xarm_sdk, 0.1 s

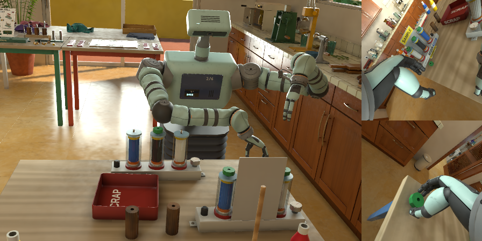R 429 191 821, 0 0 -100, 29 96 0, 41, tips 13 12 104, 20 67 105, 5 66 106. L 517 257 1051, 0 0 -100, -87 50 0, 48, tips 13 -9 105, 20 -69 105, 5 -70 105. Base. Camera 1754 -337 1518, -92 14 -37, 13 99 7
right.set_servo_cartesian([428.7, 190.6, 821.3, 179.9, -0.1, 163.4])
right.set_gripper_position(437)
right.move_thumb(12.7, 12.3, 104.4)
right.move_index(19.7, 66.6, 105.5)
right.move_middle(4.9, 66.1, 105.7)
left.set_servo_cartesian([517.1, 257.1, 1051.2, 179.8, 0.2, -119.9])
left.set_gripper_position(507)
left.move_thumb(13.2, -8.8, 104.5)
left.move_index(20.2, -69.2, 105.5)
left.move_middle(5.0, -69.7, 105.4)
base.move(0.0, 0.0, 0.0)

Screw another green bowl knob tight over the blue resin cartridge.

right.set_servo_cartesian([428.9, 190.5, 816.6, 179.9, -0.1, 163.4])
right.set_gripper_position(354)
right.move_thumb(12.7, 16.3, 104.4)
right.move_index(19.7, 61.6, 105.5)
right.move_middle(4.9, 60.1, 105.7)
left.set_servo_cartesian([517.0, 257.3, 1051.2, 179.9, 0.2, -119.9])
left.set_gripper_position(506)
left.move_thumb(13.6, -8.8, 104.6)
left.move_index(20.1, -69.4, 105.4)
left.move_middle(5.0, -69.5, 105.4)
base.move(0.1, -0.1, 0.0)
